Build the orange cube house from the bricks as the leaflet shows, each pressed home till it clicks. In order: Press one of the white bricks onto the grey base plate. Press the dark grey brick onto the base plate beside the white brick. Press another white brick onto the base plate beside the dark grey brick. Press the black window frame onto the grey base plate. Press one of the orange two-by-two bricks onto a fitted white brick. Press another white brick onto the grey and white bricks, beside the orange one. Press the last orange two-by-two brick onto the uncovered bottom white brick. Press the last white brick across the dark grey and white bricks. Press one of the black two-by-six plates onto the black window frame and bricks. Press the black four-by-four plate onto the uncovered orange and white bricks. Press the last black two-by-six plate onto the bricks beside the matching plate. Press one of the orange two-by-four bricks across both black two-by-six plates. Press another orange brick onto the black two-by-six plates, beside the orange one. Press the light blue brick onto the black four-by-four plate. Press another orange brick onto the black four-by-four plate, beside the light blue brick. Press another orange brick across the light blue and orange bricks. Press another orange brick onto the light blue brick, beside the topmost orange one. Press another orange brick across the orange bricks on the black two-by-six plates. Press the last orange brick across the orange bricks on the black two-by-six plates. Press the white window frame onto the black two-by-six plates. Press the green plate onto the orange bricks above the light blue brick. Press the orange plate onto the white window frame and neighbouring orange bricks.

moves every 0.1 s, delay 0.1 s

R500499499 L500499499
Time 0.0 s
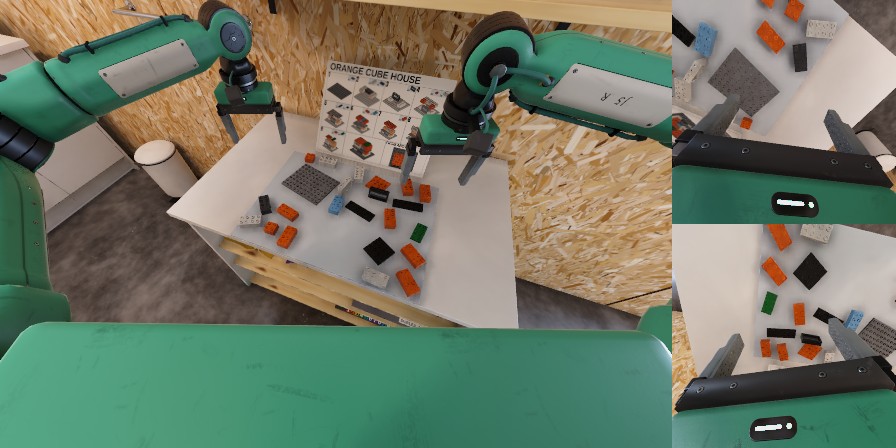C555 R550581335501600500400501502110e636539303 L451587374500600499400500500110e379544317

B500503500
B501511500
B501521500
B502531500
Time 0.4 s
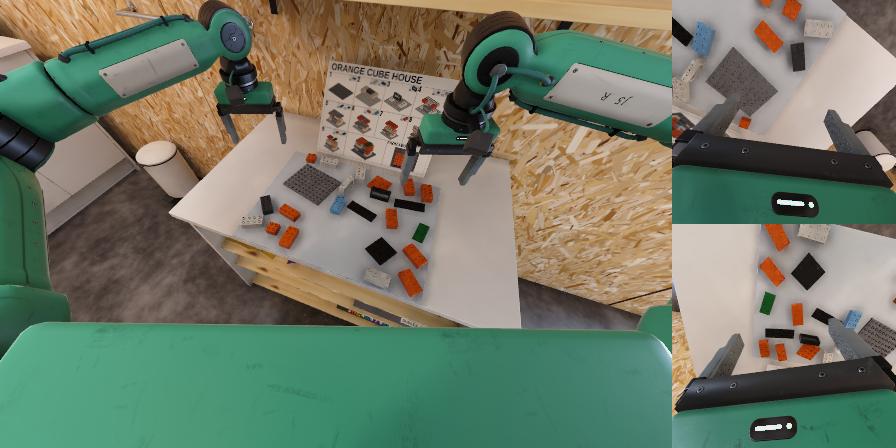C555 R549582335500600500400500502110e634539303 L451586374499600499400499500110e377544317

B503541500
B503549500
B503555500
B504560501
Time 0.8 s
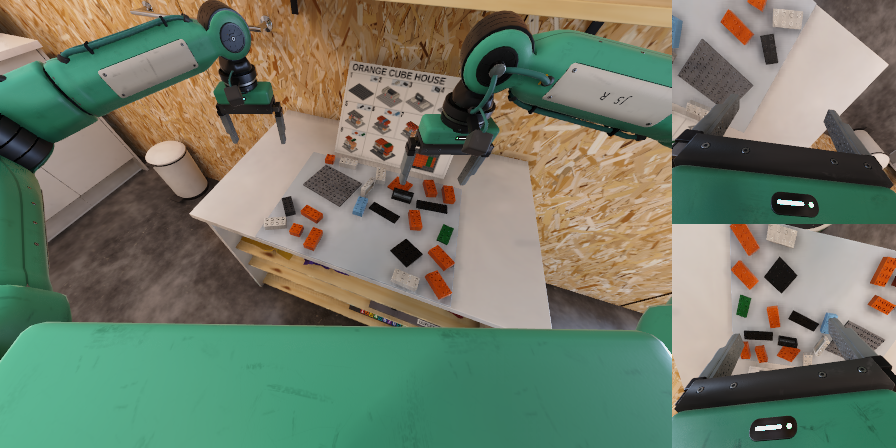C555 R549581335501600500400501502110e635539303 L451587374500600499400500500110e378544317

B505563501
B504565500
B504565500
B504563500
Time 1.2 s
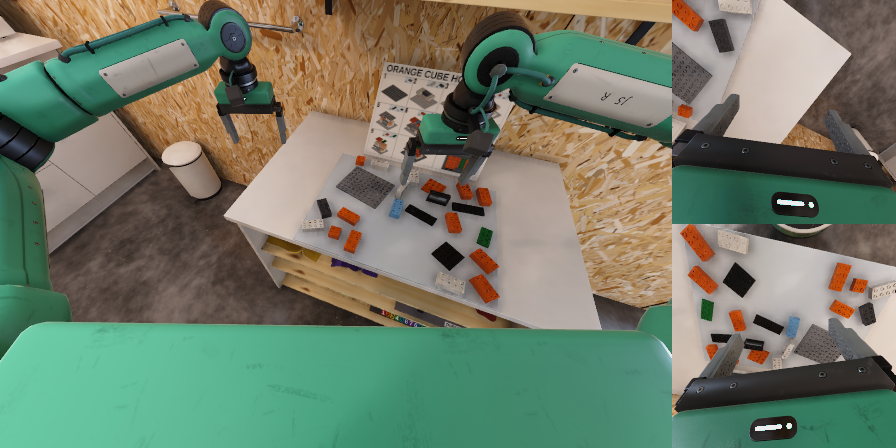C555 R550581335501600500400501502110e636539303 L451587374500600499400500500110e379544317

B504559501
B503555501
B503548500
B503539500
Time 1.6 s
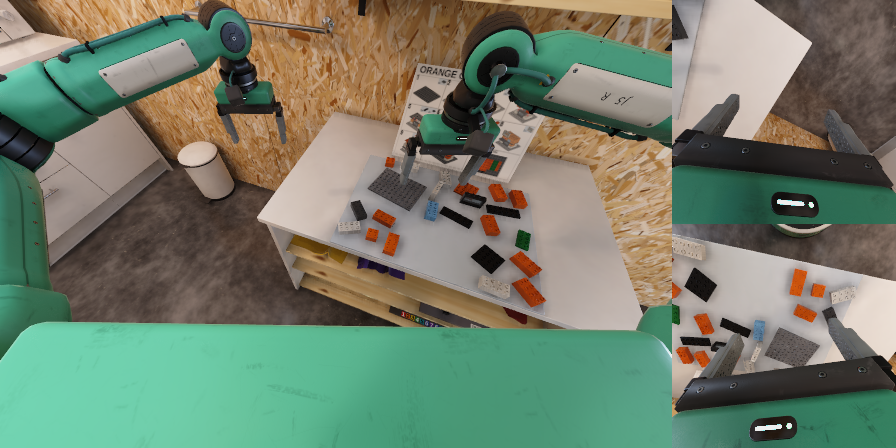C555 R550581335501600500400501502110e636539303 L451587374500600499400500500110e380544317

B502530500
B501520500
B501509500
hold
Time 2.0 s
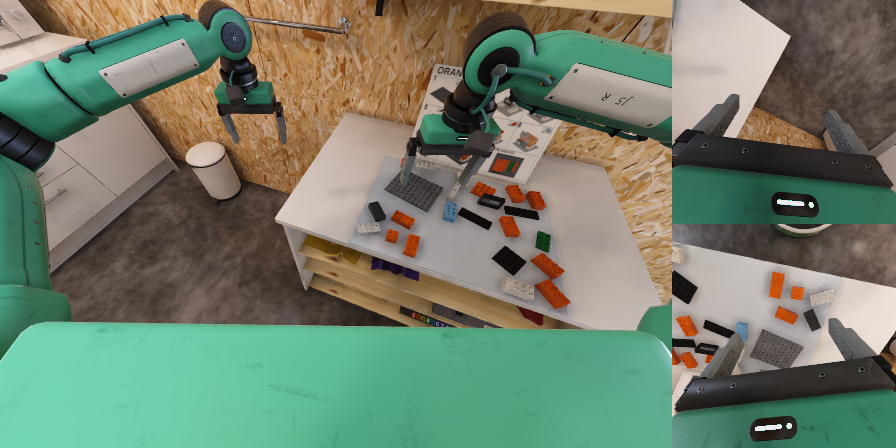C555 R550581334501600500400501502110e637539303 L452587374500600499400500500110e380544318

hold
hold
hold
R507495511504500500500
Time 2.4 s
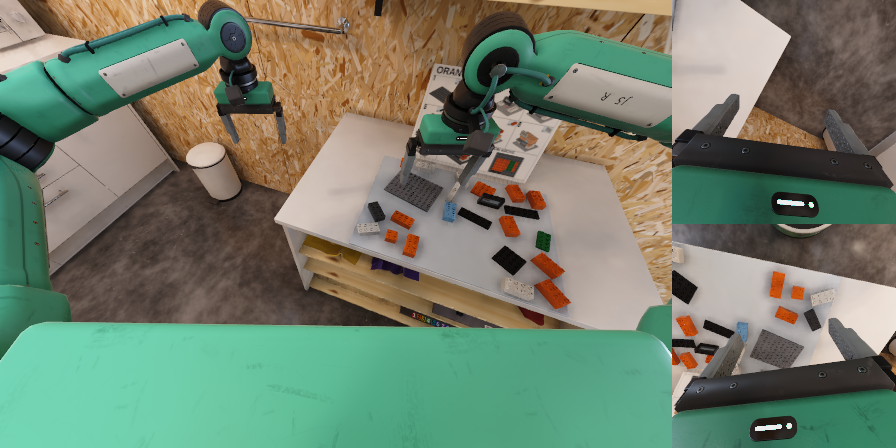C555 R550581335501600500400501502110e635539303 L451587374500600499400500500110e379544317

R517492525509500500500
R526495536513500500500
R531500544515500500500
R533504548517500500500e513507484
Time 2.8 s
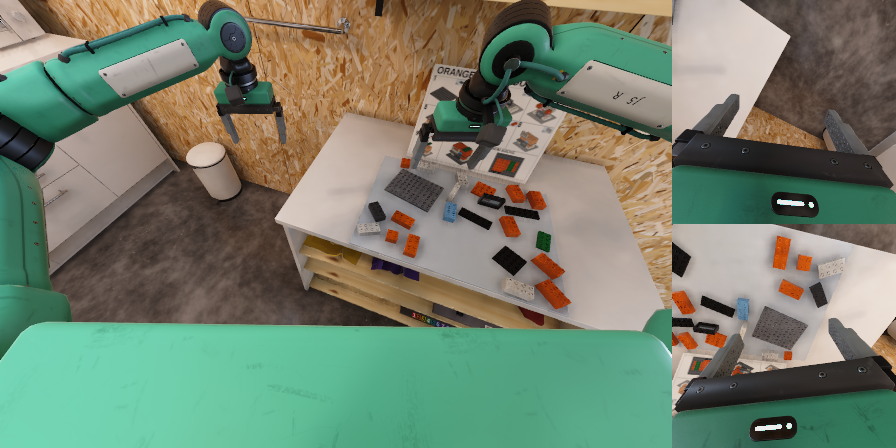C555 R560580350500599517400500502110e641541297 L451587374500600499400500500110e379544317

R533505548517500499500
R533505548517500499500
R533505548518500500500
R534505548518500500500 L500499499
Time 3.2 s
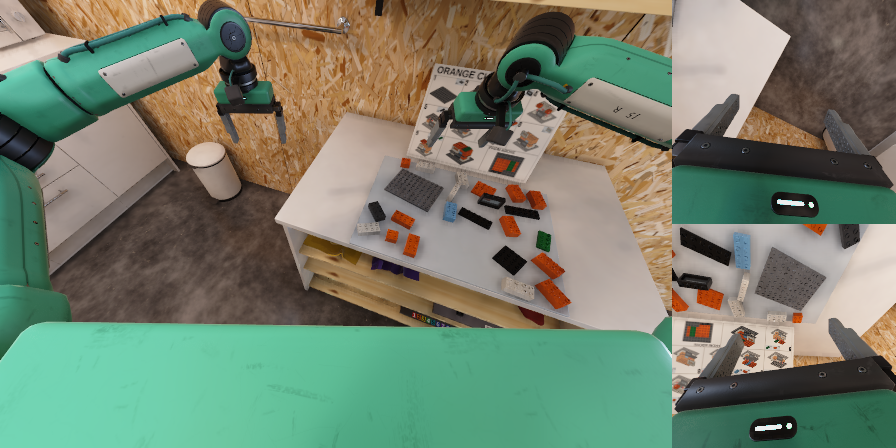C555 R575583372501591541400500502110e646545291 L451586374500600499400500500110e379544317

R533505548517500499500
R532508547517500499500
R530511544516500500500
R523512533513500500500e502508497
